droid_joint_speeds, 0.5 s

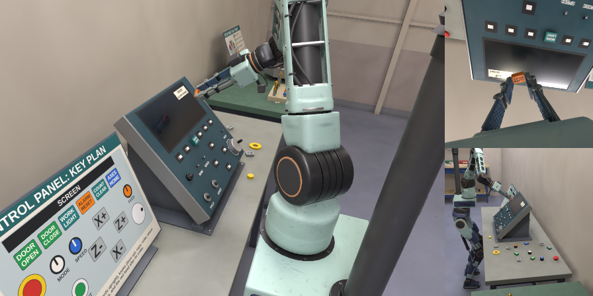R joints 48 23 -30 109 75 66 37, 384 -425 1127, 80 2 -60, -26 91 -31, 31. Torso joints 390. Base. Camera 68 563 1480, 20 -86 -47, -96 -28 9

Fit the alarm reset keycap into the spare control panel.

[0.36, 0.46, 0.08, 0.36, 0.54, 0.40, -0.32, 0.84, 0.000, 0.000, 0.000, 0.000]
